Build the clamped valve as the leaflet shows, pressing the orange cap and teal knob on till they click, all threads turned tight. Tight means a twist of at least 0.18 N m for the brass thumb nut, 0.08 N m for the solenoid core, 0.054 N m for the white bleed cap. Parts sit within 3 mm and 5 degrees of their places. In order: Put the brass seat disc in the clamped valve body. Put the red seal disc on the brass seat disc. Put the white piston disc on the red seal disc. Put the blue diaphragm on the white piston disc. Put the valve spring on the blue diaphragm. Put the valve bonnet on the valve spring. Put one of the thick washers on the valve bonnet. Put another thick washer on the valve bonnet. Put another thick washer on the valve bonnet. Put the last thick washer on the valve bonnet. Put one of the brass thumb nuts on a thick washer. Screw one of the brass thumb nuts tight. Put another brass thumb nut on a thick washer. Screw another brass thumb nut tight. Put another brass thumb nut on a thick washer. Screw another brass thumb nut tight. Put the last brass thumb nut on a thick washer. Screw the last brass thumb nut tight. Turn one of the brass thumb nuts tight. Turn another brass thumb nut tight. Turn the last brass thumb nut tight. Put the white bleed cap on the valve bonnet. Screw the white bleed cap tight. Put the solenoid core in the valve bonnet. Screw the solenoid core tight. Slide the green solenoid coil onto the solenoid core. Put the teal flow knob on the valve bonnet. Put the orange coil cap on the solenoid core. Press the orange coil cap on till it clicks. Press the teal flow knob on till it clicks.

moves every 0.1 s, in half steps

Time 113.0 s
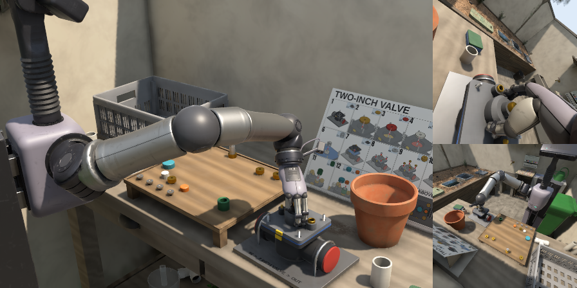C525 R540663498500600500504500400046t513508605i521567605m506568605r492536547e486597473

Rt500499500i500501500m500501500
Rt500498500i500502500m500502500
Rt500498500i500503500m500503500
Rt500497500i500504500m500504500
Rt500490499i500512500m500511500r500499504
Rt500492500i499509500m500508500r500498505
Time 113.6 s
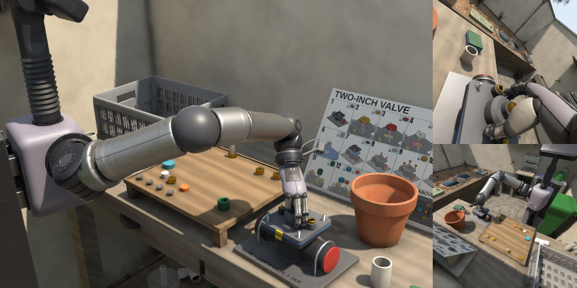C525 R540663498500600500504500400059t512502604i521574605m506575605r492536547e486597473

Rt500496500r500498507
hold
Rr500500503
R498494502t500501500r500500502
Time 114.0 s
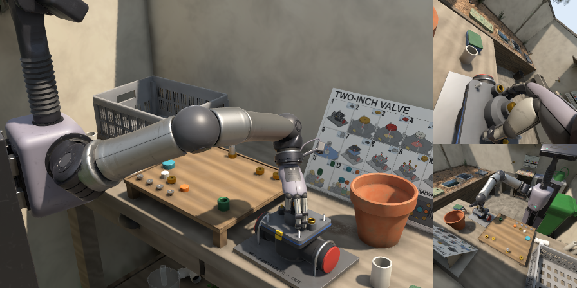C525 R540663498500600500504500400069t512498604i520579605m506580605r492534554e486597473

R496488502
R496476502
R496462502
R498446500
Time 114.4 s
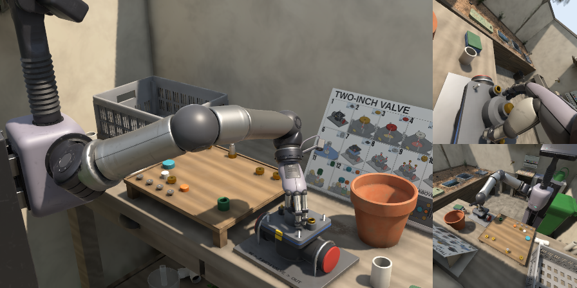C525 R540661498500600500504500400068t512499604i520579605m506580605r492534555e486596472

R494432504t500501500i500499500m500499500
R473424516500498500500t500506500i500497500m500497500e476456503
R448424535500496500500t500503500i500497500e467442510
R421442555498494500500t500508500i500496500m500496500e461436514
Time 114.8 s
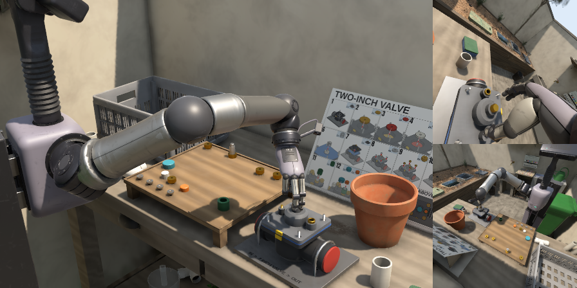C525 R538650500500600501505501400062t512502604i520577605m506577605r492534555e483590472

R400464570498492500500t501517499i499491500m500491499r500500498e461436524
R387484577498492500500t500505500i500497500m500497500r500501500e464444528
R383494579498492500500t501513499i500492500m500492500r500500498
R383496579498492500500t500494500i501500500m500500501r500500501
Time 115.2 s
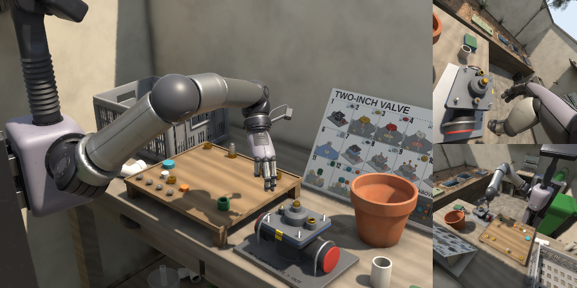C525 R524646509500600500509500400046t513512604i519571605m506572605r492534555e477581476

R381498581498492500500t500497500
R381498581498492500500i500501500m499500500
R381500583498492502500t499500500m500499500
R381498583498490502500t500508499i499496500m500496499
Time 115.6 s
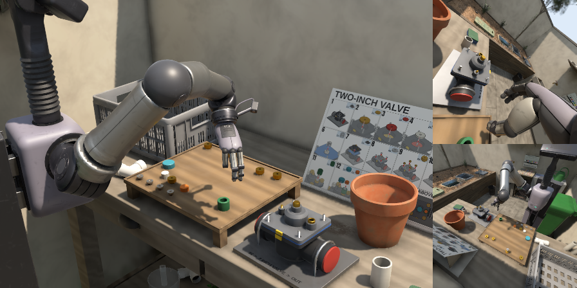C525 R506646521501600499513498401047t513510604i520570605m505570605r492534555e474576483

R383498581498490502500t500503500i500497500m500497500
R383500581498490500500t500505500
R383500581500492500500t501513498i500493499m500492499r500500498
R387500577500492500500t500501500i500499500m500499500r500500501
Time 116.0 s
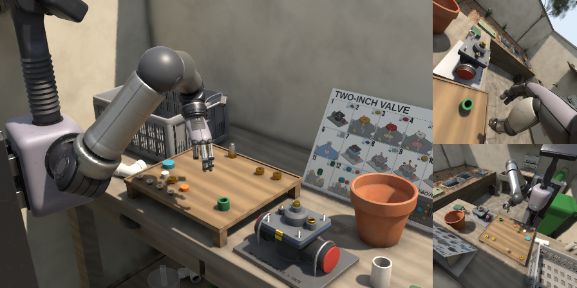C525 R486646535501600497519497402035t513518604i520566605m505566605r492534555e470572493

R393500574500492502500t500510499i500494500m500494499r500500499
R402506566498494502500t499496501i500498500m500498500r500500501
R412516561498494502500t500505500i500497500m500497500
R427534552t500495501m500499501
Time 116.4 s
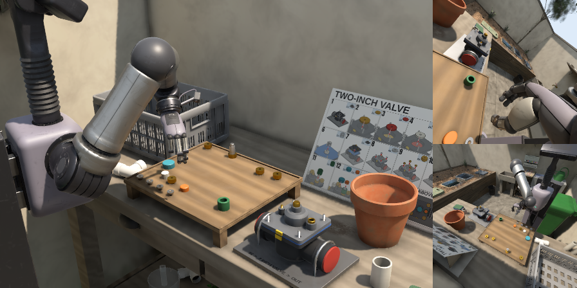C525 R470647546501600497523496403027t513521604i520562605m505561605r492534555e465570505

R441548541500496500500i500499500
R460560526
R477562515t500498500
R490560507
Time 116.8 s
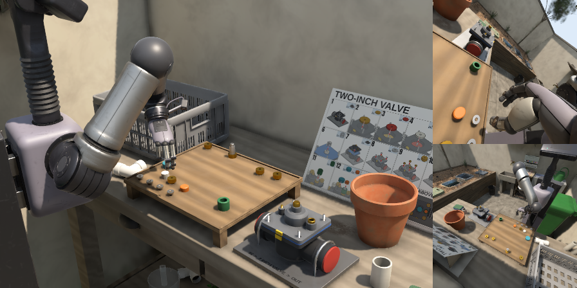C525 R463655551501600496524496403030t513518605i520561605m505561605r492534555e464573514

R498556502
R498548500
R500540500
R500528500
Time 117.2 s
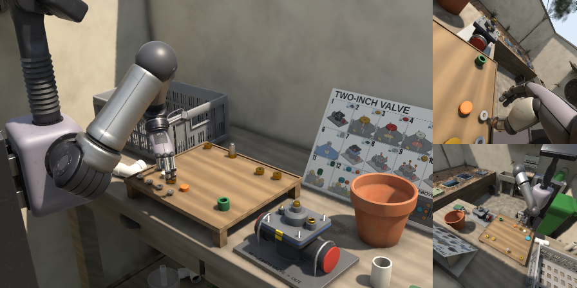C525 R462663551501600496524496403030t513518604i520561605m505561605r492534555e465576518

R500520500
R498512500
hold
hold
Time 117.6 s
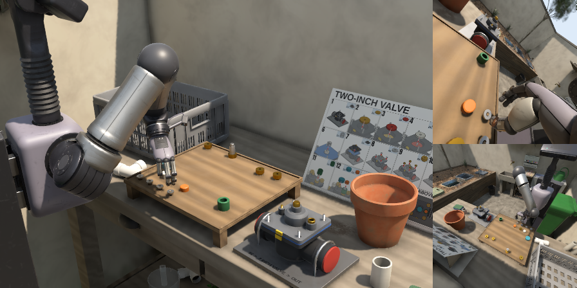C525 R462666551501600497525496403030t513518604i520561605m505561605r492534555e466577519

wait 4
R500500500
hold
hold
R500510500
R500520502
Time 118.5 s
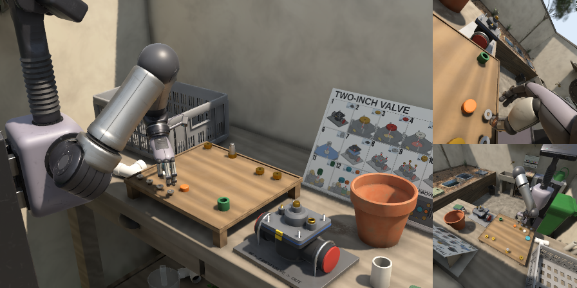C525 R463666551501600497524496403030t513518604i520561605m505561605r492534555e466577519

R500530502
R500532502e501514520
R500530502e501512518
R498528502500500502500e499512516
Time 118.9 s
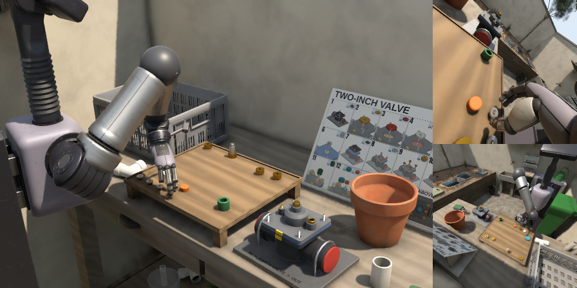C525 R463671551501600497524496403030t513518604i520561605m505561605r492534555e466580522

R498524500e501512514
R498520500e501510510
R500514500e502508508
R500510500e502506506
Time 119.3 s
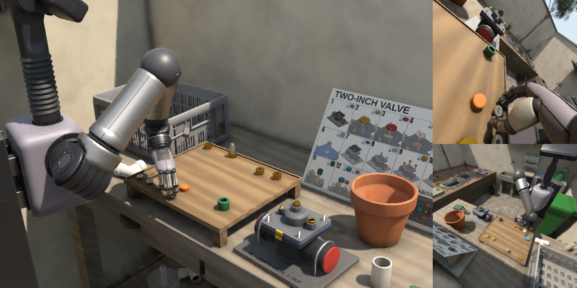C525 R463675551500600496524496403030t513518604i520561605m505561605r492534555e466581524

R498506500e502504504
hold
hold
hold
Rt500504500i500497500m500495500
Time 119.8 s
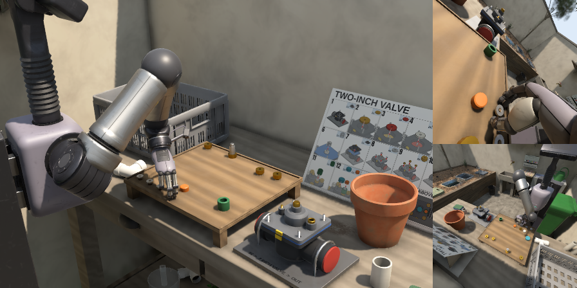C525 R463675551500600496525496403030t513518604i520561605m505560605r492534555e467582524

Rt500505500i500496500
Rt500505500i500496500m500494500
Rt500504500i500496500m500494500
Rt500504500i500496500m500494500
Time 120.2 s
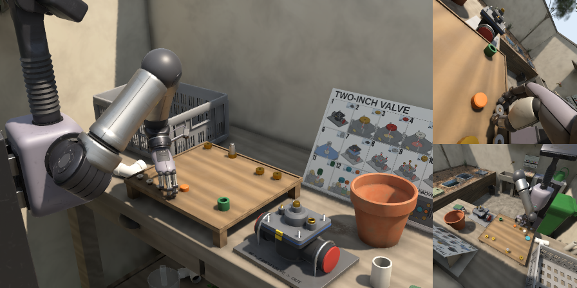C525 R463675551500600496525496403018t513523604i520556605m505553606r492534555e467582524

Rt500504500i500496500m500494500
Rt500499500i500496500m500499499
Ri500496500m500500499
Ri500495500
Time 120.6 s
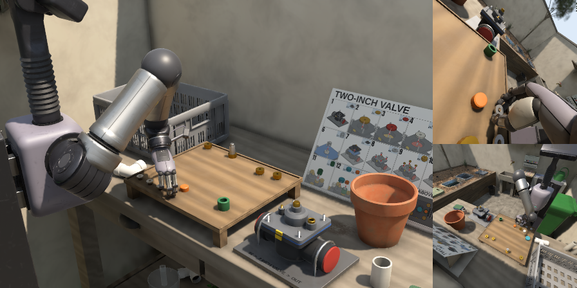C525 R463675551500600496525496403016t513523605i520551605m505552605r492534555e467582524

Ri500495500
Rt500506499i500499499m500498499
Rt500507498r500500498
Rm500497499
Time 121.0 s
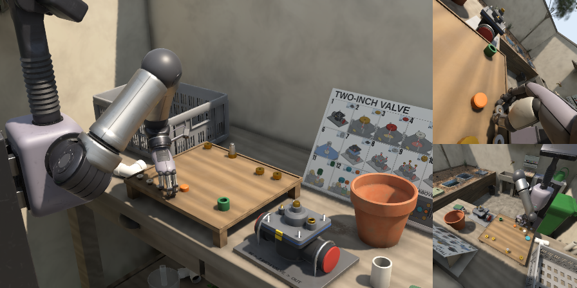C525 R463675551500600496525496403014t513524604i520551605m505551605r492534554e467582524

Rt501505499i499498500r500500497
hold
Rr500501498
hold
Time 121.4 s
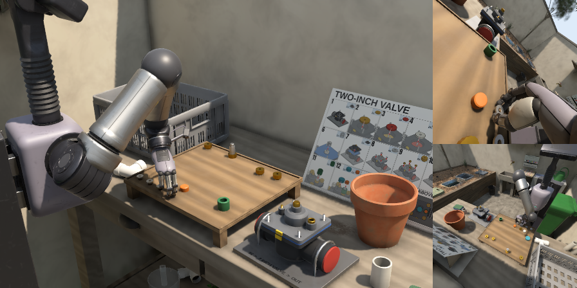C525 R463675551500600496525496403014t513524604i520551606m505551605r492535551e467582524

hold
R500494500
R500488500
R500480500
R498472500
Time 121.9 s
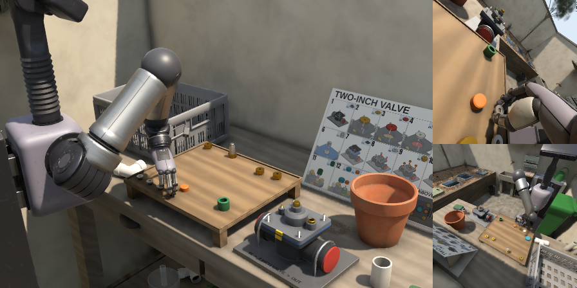C525 R463674551500600496525497403014t513524604i520551606m505551605r492535551e467581523

R498462500
R498450500
R498434500
R500418500
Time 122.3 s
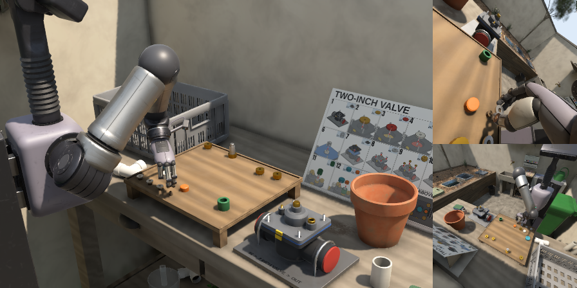C525 R463667551500600496525497403014t513524604i520551606m505551605r492535551e466578520

R508398496500498500500
R521386487500496500500
R550398469500490498500
R579424451500486500500
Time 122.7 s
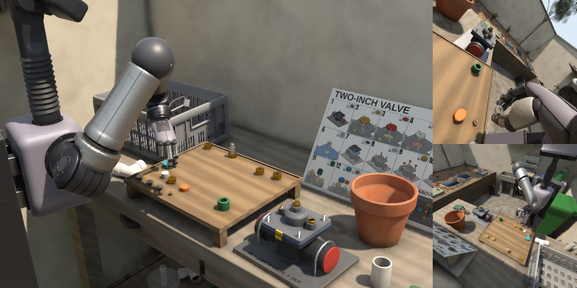C525 R466651550500600497526497404014t513524604i520551606m505551605r492535551e464572510

R604456438498482500500
R616478431498482500500
R623492427498480498500
R623496427500480498500
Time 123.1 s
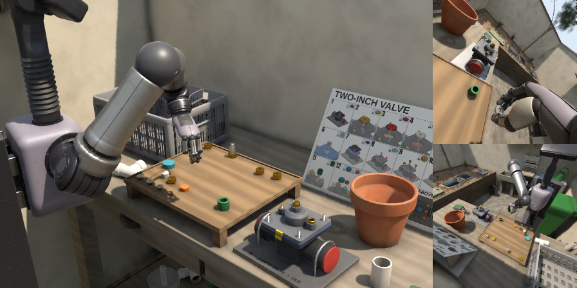C525 R483646540501600497535497407014t513524604i520551606m505551605r492535551e469572497

R623498425500480498500t499505499i500497499r500500499
R625500425500480498500
R625500425498480498500
R625500427498478498500
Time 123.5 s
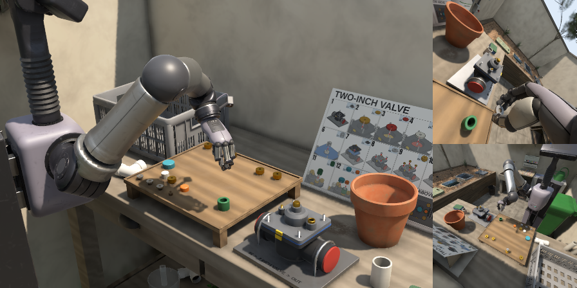C525 R502646529501600497545497411014t512524604i520550605m505551605r492535550e473575484

R625500427498478498500
R625498427498478498500
R625498427500480498500
R622498429500480498500
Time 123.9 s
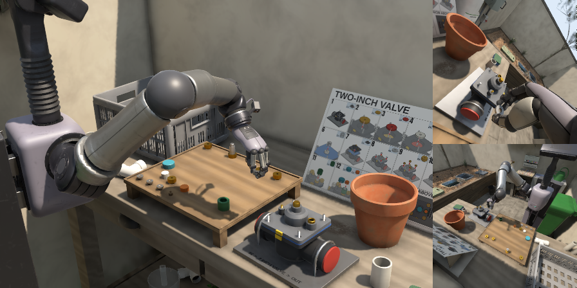C525 R522646518501600497555497417014t512524604i520550605m505551605r492535550e476580474

R618498431500480498500
R612498435498482498500t501505499
R604500438498482498500
R596502442498484498500
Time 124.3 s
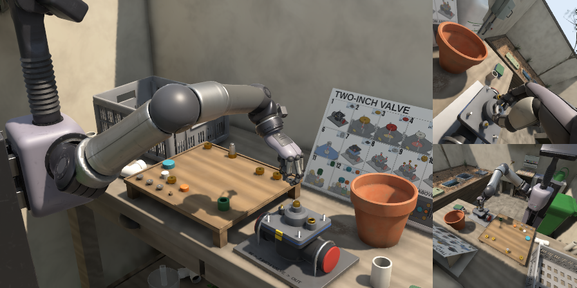C525 R538645508502600497562497422014t512524604i520550605m505551605r492535550e478585469

R587508449500486498500
R577516455500488498500
R560530466500490498500
R544542475500492498500
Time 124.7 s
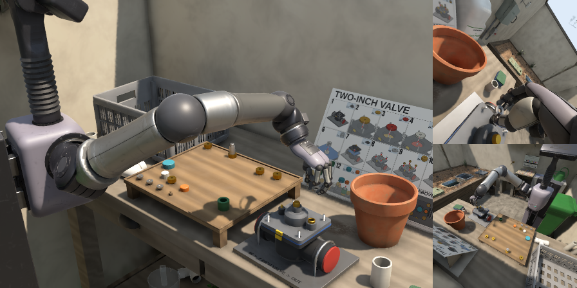C525 R553648500502600497568496427014t512524604i520550605m505551605r492535550e480589468

R525548485
R512550493
R504544498
R500538500
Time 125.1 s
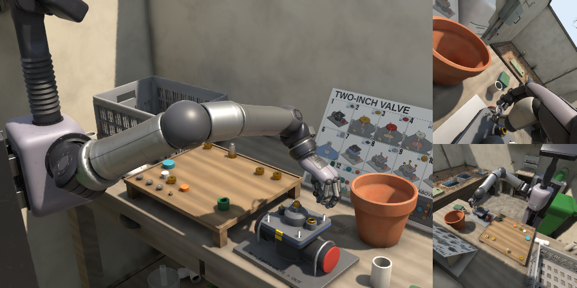C525 R556656498503600497570496428014t512524604i520550605m505551605r492535550e483592468

R498530502
R498522502
hold
hold
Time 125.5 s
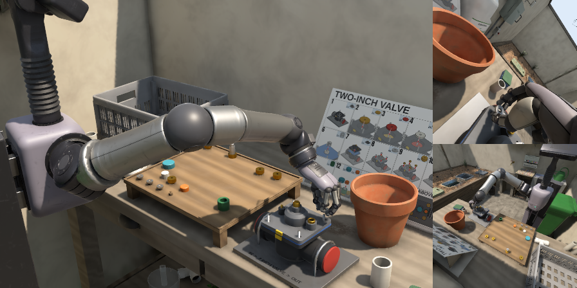C525 R556660498503600497570496428014t512524604i520550605m505551605r492535550e484594468

hold
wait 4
R496496502
Rt502505499i499498499
hold
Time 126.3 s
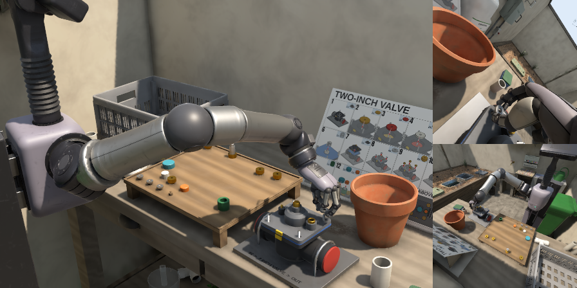C525 R556660498503600497570496428014t513524604i520550605m505551605r492535550e484594468

hold
R496500498
R496502496
R496504496
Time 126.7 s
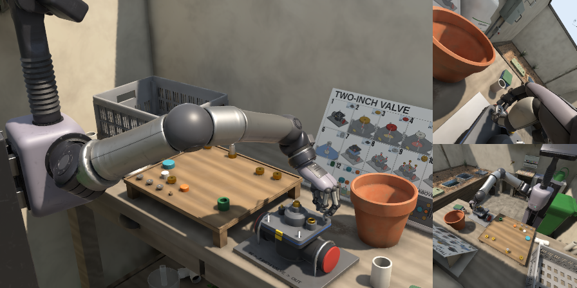C525 R556660498503600497570496428014t514524605i520550605m505551605r492535550e483594468

R498506498
R498506500
R498506502
R498506502
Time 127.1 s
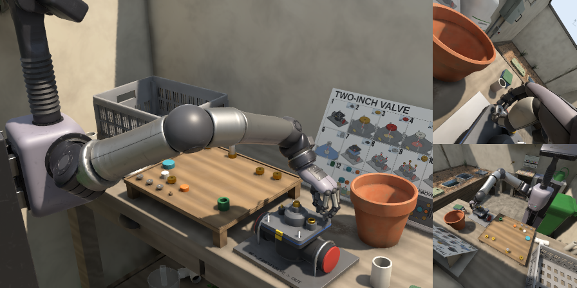C525 R556661497503600497570496428014t514524605i520550605m505551605r492535550e484594468

R498506502t499505499
R498506502
R498506502
hold
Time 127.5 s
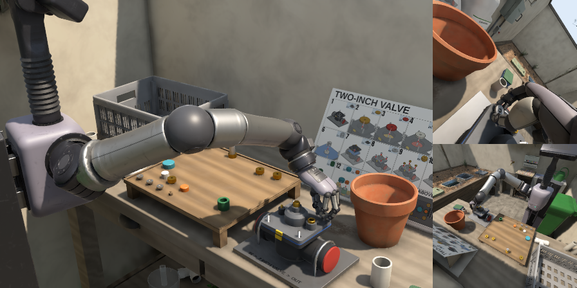C525 R556663497503600497570496428014t513524605i520550605m505551605r492535550e484594468

hold
hold
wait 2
R498502500
R498504500
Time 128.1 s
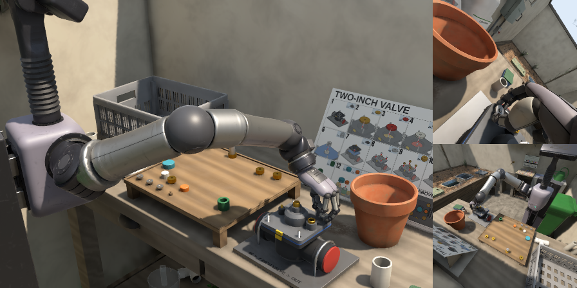C525 R556663497503600497570496428014t513524605i520550605m505551605r492535550e484595468

R498506500
R498508500
hold
Rt500504500i500499500m500498500
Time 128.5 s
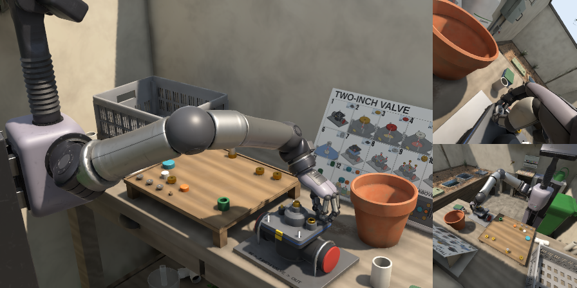C525 R556664497503600497570496428014t513524605i520550605m505551605r492535550e484595468

Rt500501500m500499500
Rt500499500i500501500m500501500
Rt500497500i500502500m500502500
Rt500496500i500503500m500503500
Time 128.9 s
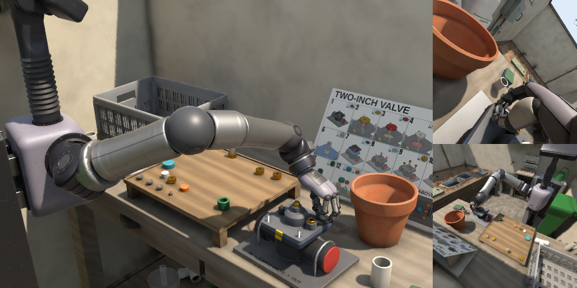C525 R556664497503600497570496428016t513523605i520552605m505553606r492535550e484595468

Rt500494500i500504500m500504500
Rt500492500i500507500m500507500r500499502
Rt500491500r500499504
Rt500492500i500505500
